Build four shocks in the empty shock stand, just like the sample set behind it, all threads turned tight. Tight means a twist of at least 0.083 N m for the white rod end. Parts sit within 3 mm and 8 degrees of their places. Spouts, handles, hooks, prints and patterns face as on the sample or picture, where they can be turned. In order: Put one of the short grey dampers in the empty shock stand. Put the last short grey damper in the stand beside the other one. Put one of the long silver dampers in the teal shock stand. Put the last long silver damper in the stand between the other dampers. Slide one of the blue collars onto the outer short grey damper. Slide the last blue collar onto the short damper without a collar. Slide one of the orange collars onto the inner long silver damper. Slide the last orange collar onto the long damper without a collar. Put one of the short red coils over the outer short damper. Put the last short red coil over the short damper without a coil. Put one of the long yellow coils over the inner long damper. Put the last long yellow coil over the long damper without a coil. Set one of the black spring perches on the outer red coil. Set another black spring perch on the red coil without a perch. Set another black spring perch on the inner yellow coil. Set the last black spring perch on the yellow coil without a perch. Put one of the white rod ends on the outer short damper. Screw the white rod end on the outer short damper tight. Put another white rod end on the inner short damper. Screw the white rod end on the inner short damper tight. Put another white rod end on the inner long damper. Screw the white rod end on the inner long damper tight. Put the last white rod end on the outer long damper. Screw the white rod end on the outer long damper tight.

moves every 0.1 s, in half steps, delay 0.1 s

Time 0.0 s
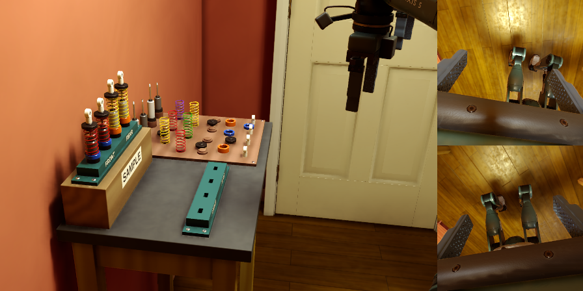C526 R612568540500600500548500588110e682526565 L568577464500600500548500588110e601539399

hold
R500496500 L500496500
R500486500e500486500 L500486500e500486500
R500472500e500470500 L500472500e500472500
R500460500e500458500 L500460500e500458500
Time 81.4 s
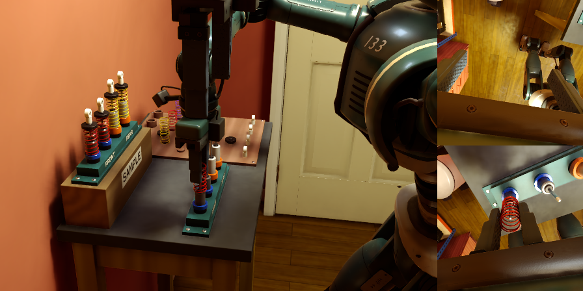C526 R493613450500600500532500595025e518539519 L499541368500600500519500598110e555512326

R500530500
R500522500
hold
hold
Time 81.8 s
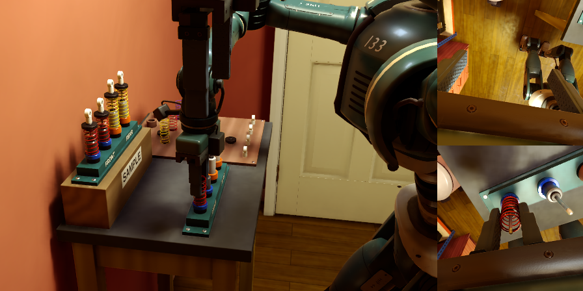C526 R493619450500600500532500595025e518543519 L499541368500600500519500598110e555512326

hold
R500506500500500500514
hold
hold
R500500500
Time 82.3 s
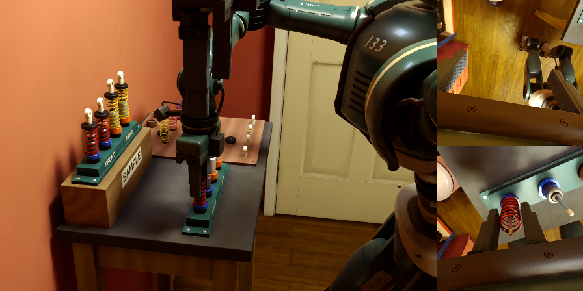C526 R493619450500600499532500595034e518543519 L499541368500600500519500598110e555512326

R500494500
R500480500
R497462501
R493442510500502500500
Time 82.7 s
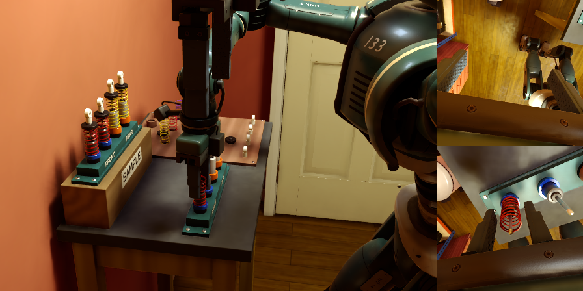C526 R493618450500600500532500595039e518542519 L499541368500600500519500598110e555512326

R483432523500504500500
R479438548500504500500
R476454571501504498500
R478472590501504498500e527484564
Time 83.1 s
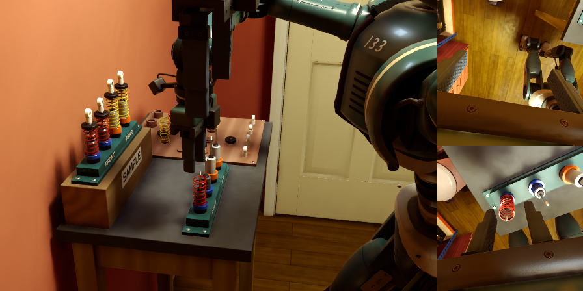C526 R490605455500600500534500594039e520536523 L499541368500600500519500598110e555512326

R477484601500504500500e532490569
R481494605500504500500e535498570
R482500603500504500500
R483506606501504498500
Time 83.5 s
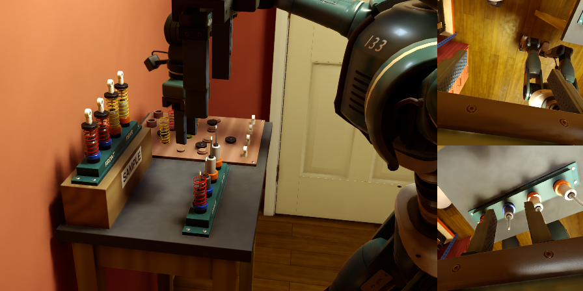C526 R485601475500600500536500593039e527534538 L499541368500600500519500598110e555512326

R483508606501504498500
R484510604500506500500
R482512603
R482516603502504501500e533510540
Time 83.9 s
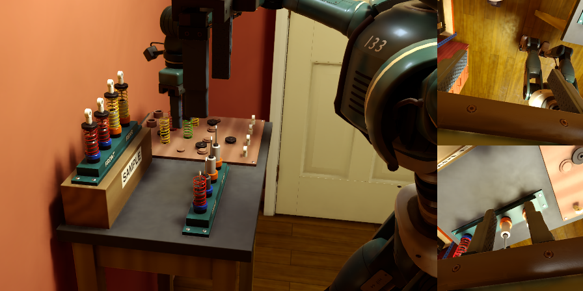C526 R482603497500600499540500592039e534537550 L499541368500600500519500598110e555512326

R482516603502504501500e532508535
R482516603500504500500e529512531
R484520604500506500500e525516526
R482522603
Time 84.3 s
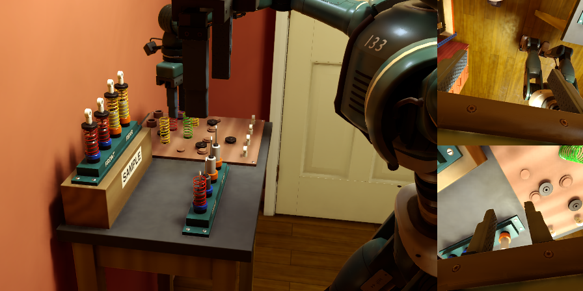C526 R477606519500600500542500591039e541540558 L499541368500600500519500598110e555512326

R480522602500504500500
R480522602500504500500
R483524602500504500500
R484526591502504501500
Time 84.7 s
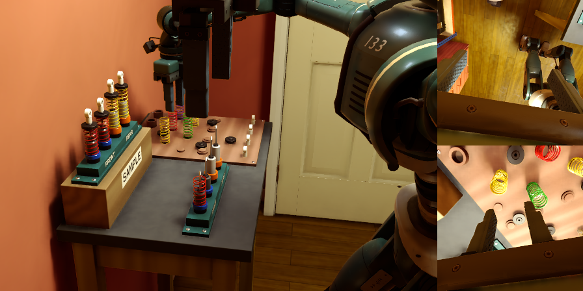C526 R473611540500600499545500589039e545544562 L499541368500600500519500598110e555512326

R485526580502504501500
R488522557
R492518537500502500500
R496512516
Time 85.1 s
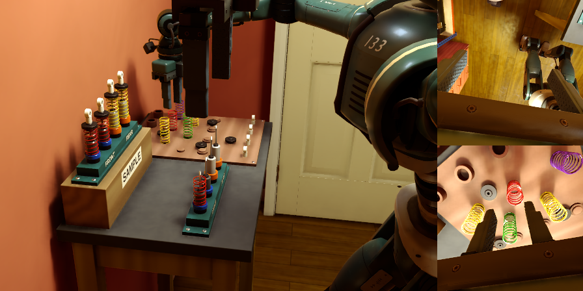C526 R470616557500600500547500588039e544548562 L499541368500600500519500598110e555512326

hold
hold
hold
R500512500502500501500
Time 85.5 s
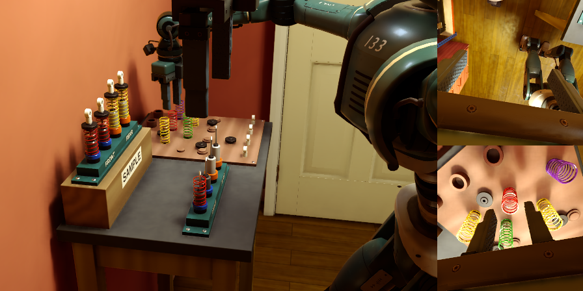C526 R470617559500600500548500588039e544549562 L499541368500600500519500598110e555512326

R500528500
R500540500
R498540499
R498532499
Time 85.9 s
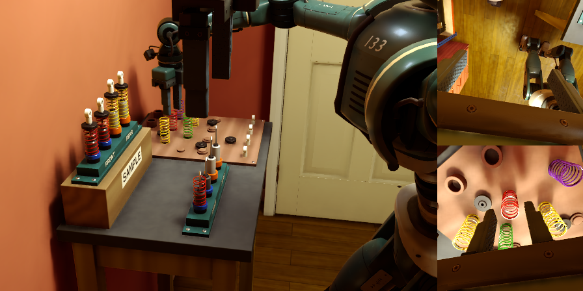C526 R470622559500600500548500588039e543551562 L499541368500600500519500598110e555512326

R500524500
R500514500
hold
hold
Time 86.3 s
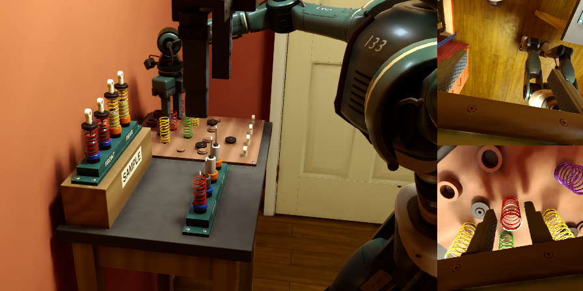C526 R470628559500600500548500588039e543554561 L499541368500600500519500598110e555512326

hold
R500498500500500500484
hold
hold
hold
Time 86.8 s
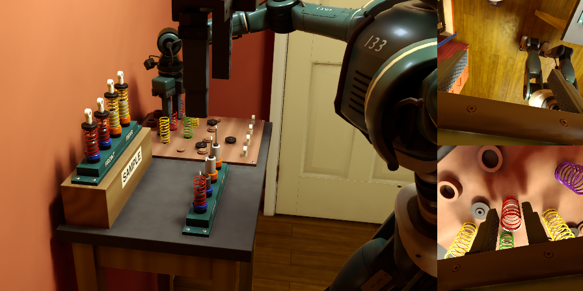C526 R470628559500600500548500588028e543554561 L499541368500600500519500598110e555512326

R500500500500500500496
hold
R500490500
R500470500
R500446487e505468503
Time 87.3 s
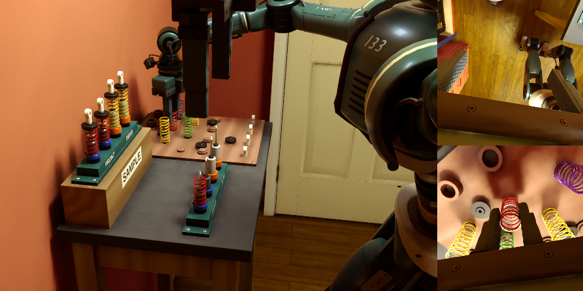C526 R470626559500600500548500588025e543553561 L499541368500600500519500598110e555512326

R501426464
R504420441
R507426422
R512436409
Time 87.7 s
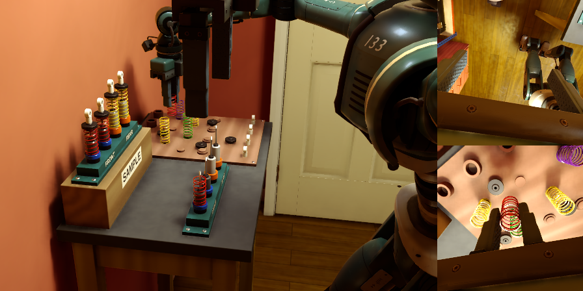C526 R470611550499600501548500588025e544546562 L499541368500600500519500598110e555512326

R516446400
R523454397
R525464396e490468484
R528470395
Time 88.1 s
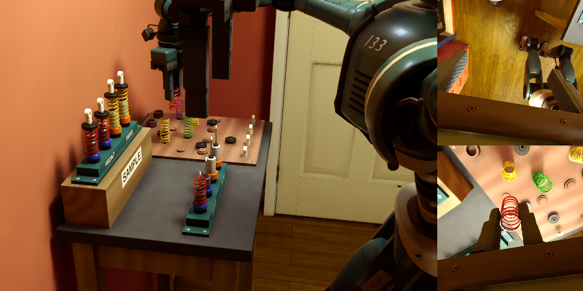C526 R474600530500600501548500588025e544540560 L499541368500600500519500598110e555512326

R529476393
R532480392
R534484392
R536488392
